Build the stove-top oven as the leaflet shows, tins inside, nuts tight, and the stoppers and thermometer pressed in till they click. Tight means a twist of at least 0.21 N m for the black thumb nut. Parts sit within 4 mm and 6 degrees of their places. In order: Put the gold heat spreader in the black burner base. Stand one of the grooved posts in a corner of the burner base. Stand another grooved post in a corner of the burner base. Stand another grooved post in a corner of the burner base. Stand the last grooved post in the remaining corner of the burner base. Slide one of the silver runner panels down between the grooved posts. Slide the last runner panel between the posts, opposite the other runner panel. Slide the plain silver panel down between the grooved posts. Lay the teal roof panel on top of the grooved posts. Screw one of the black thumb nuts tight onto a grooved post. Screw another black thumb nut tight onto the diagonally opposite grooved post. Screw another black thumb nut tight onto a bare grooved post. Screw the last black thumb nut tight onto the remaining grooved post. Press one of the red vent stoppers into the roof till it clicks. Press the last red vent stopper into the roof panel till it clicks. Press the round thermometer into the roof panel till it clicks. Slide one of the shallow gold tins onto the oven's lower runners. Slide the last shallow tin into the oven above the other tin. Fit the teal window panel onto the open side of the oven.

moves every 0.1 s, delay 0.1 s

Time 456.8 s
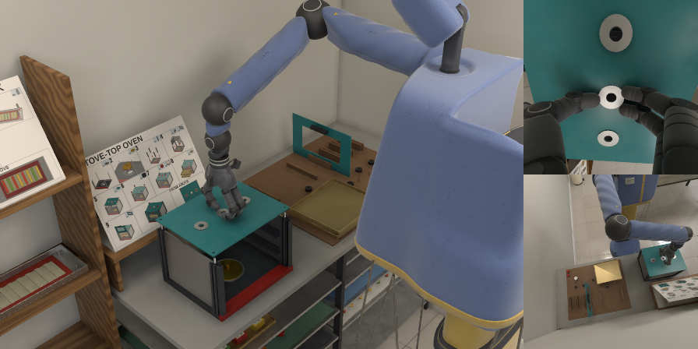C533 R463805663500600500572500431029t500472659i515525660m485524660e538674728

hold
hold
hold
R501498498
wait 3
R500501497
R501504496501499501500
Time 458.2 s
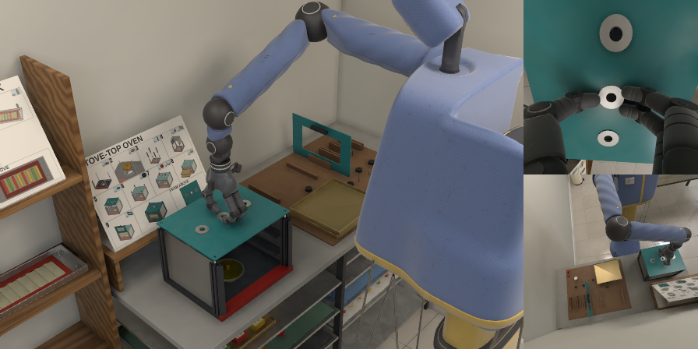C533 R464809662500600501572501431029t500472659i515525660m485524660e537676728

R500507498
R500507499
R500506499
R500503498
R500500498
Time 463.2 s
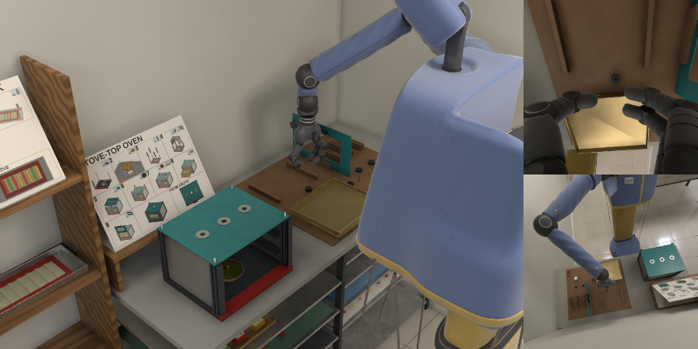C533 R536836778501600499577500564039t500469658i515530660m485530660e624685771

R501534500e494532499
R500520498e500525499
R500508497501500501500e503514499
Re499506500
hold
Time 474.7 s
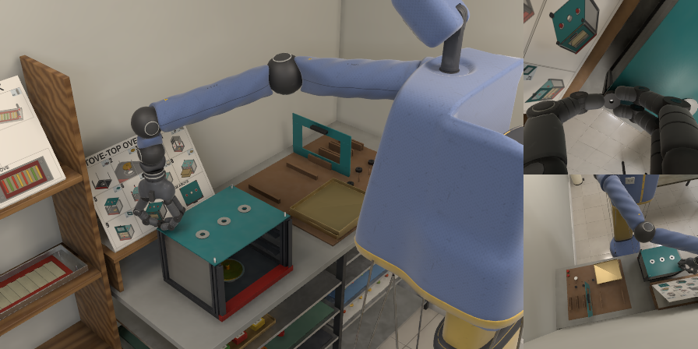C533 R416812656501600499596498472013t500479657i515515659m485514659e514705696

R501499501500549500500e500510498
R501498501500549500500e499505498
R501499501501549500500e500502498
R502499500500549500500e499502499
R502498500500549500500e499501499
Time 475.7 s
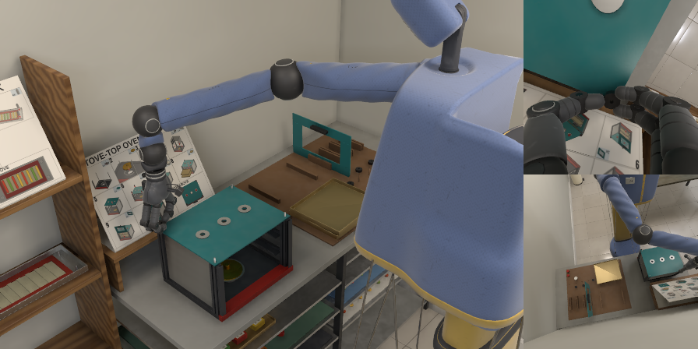C533 R417812656500600499453499412013t500479657i515515659m485515659e516709697

R503498499500549500500e498502497
R503498498500549500500e500502498
R503498498500549500500e498500497
R503498498500548501500e499501499
R502498497500548501500e498499498
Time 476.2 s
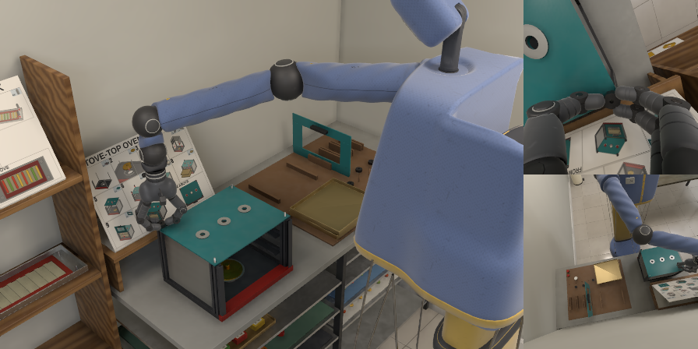C533 R417812656500600499402500481013t500480657i515516659m485515659e516709697

R502498497500548500500e498498496
R502498497500544500500e495489495
R502498497500535500500e495484496
R502498497500520501500
hold
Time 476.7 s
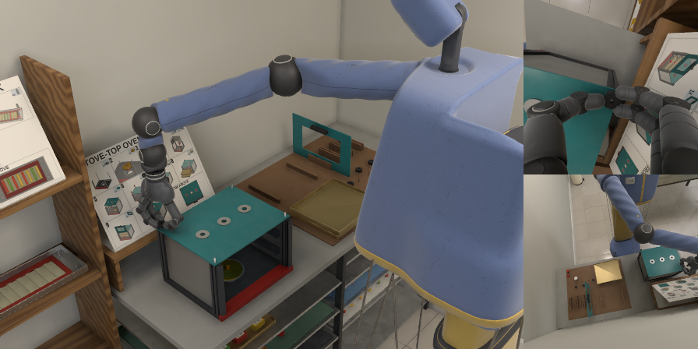C533 R417812656501600500418501557013t500480657i515516659m485515659e515705696

hold
R502498498500499500500t500511494i500487493
Rt500505498i500494498m500495498e498496497
Rt500499500i500500501m500500501
Rt500498500i500501500m500502500e497493497
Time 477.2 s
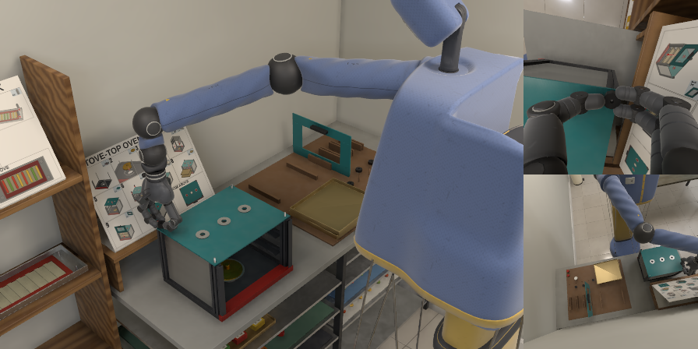C533 R417812656500600500422500562013t500480657i515516659m485515659e515704697

Rt500497499i500502499m500502499
R501499498t500496500i500503499m500503499
Rt500496500i500505499m500506499
Rt500498501i500506500m500507500
Rm500506500
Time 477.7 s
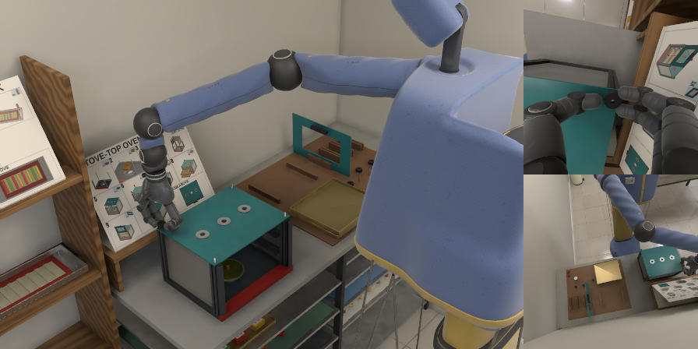C533 R417812656500600500421500562023t500475658i515521659m485520660e514701697

Ri500501501m500502501
hold
R501498499m500499500
hold
R501496500500489500500
R501495500500473500500
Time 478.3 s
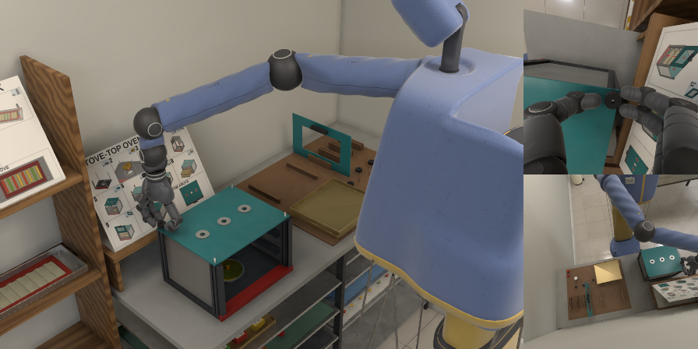C533 R417812655500600500420500561027t500474658i515524660m485525660e514701697

R501495500500460500500
R502497500500453500500
R502499500500449500500e497484497
R501499501500447500500
R500498500500446500500
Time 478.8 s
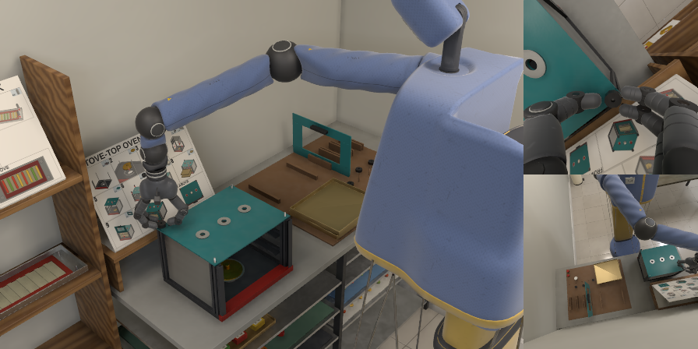C533 R418811656500600500401500487027t500474658i515524660m485525660e514695697

R500498500500446500500e495482494
R501499500500446500500
R500498500500446500500e495479490
R500499500500446500500
R499498500500445500500
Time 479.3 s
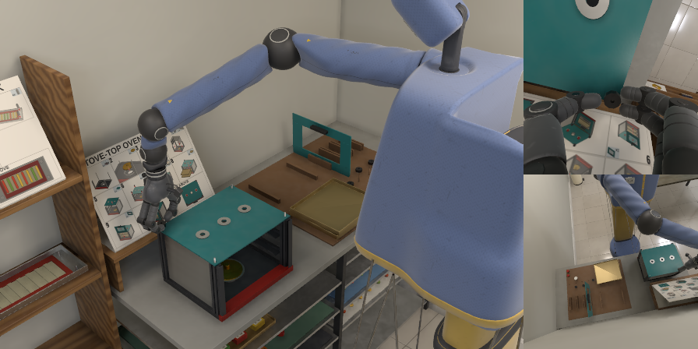C533 R417810656500600499456499410027t500474658i515524660m485525660e513684694

R500499500500444500500e494482485
R499498499500443500500
R500498499500443500500e494477481
R500498499499443500500
R500498498499442500500
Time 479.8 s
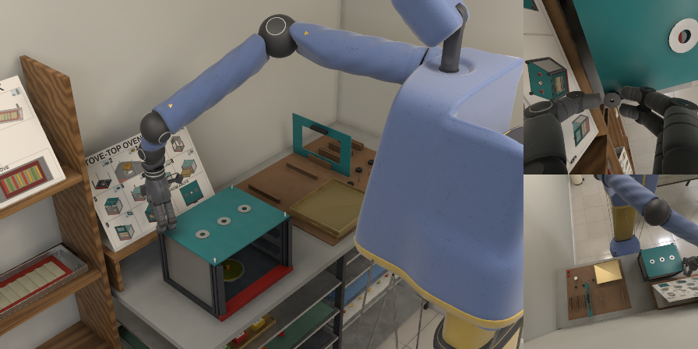C533 R416811657501600499554498416027t500474658i515524660m485525660e510672687

R500499498500441500500e494481477
R500499498500441501500
R501498499500445501500
R501498499500451500500e498496491
R501498499500456500500e499502497
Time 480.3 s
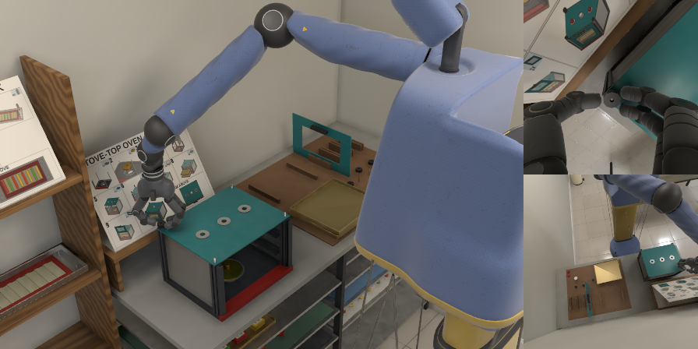C533 R416810656501600499600499503027t500474658i515524660m485525660e508660676

R502500498499458500500e499505500
R502499499500458500500e500504501
R502499498500458500500e499506501
R502499498500458500500e499505500
R502499498500458500500e499505500
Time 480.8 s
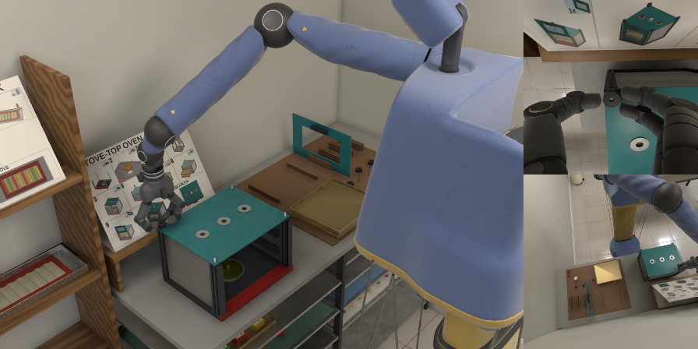C533 R416811656502600500570499572027t500474658i515524660m485525660e508660675

R502500499500458500500e499505500
R502500499500459500500e500509505
R501500499500465500500e501513509
R501500499500480500500
hold
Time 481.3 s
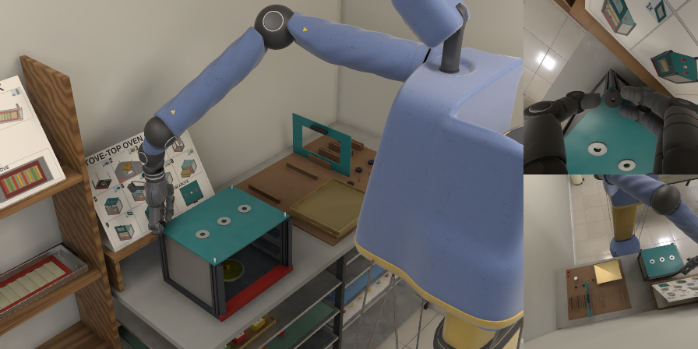C533 R417811655501600500508500600027t500474658i515524660m485525660e508661677

hold
R501498499500500500500
hold
R501499500t500505500i500495500m500494500
Rt500510500m500490500e500510505
Rt500504500i500495500m500495500
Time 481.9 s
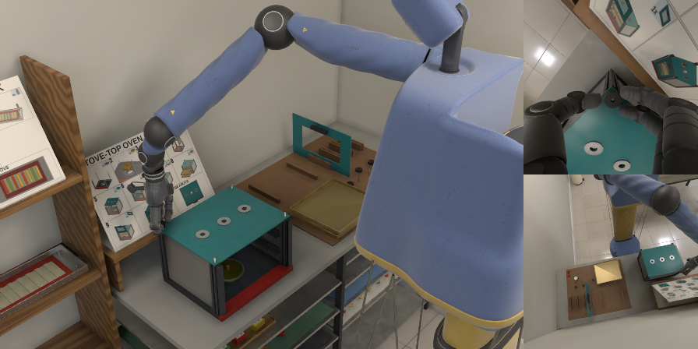C533 R417811655501600500506500600022t500477658i515522660m485522660e508662677

R501499499t500499500i500500499m500495500
Rt500502498i500496498m500497498
Rt500510494i500490495m500491495
Rt500515491i500486493m500488493
Rt500516491i500486493m500487493
R501498498500504500500t500516491i500485493m500486492e501508505
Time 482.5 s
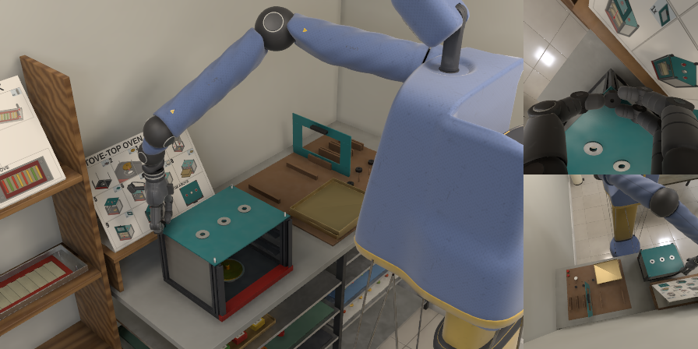C533 R417811655501600500506500600016t500480657i515519660m485518660e508663679

R501498499500518500500e501513508
R500498499500533500500i500484492
R500499499500546500500
R500499499500553501500
R500498500500556500500
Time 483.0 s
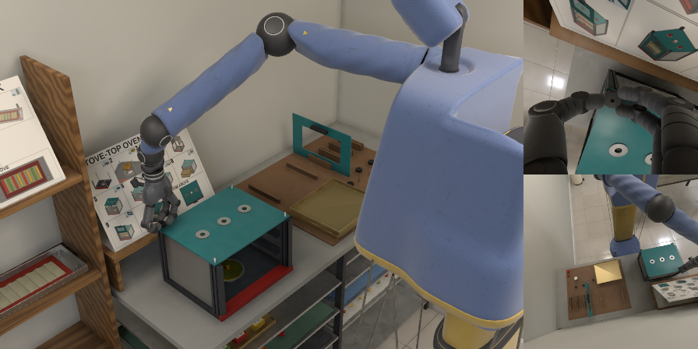C533 R416811655501600500554499584015t500481658i515520660m485518660e509669683

R500498500500557500500
R500498500500558500500
R500498500500557500500
R501498500500557500500
R501498501500557501500
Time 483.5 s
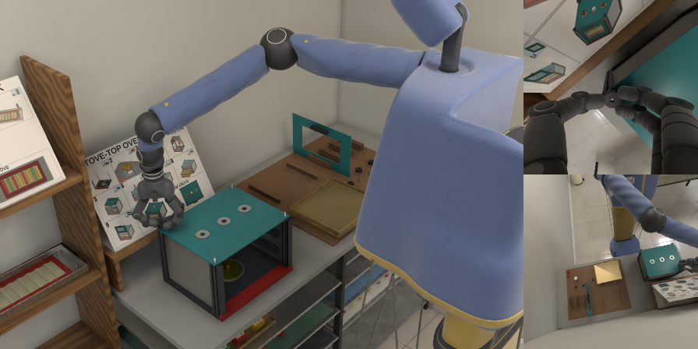C533 R416811656502600499600498498015t500481658i515520660m485518660e511682690

R502498500500555501500e503521508
R502498500500554500500
R502498500500554500500
R502498500500554500500
R503498500500553500500
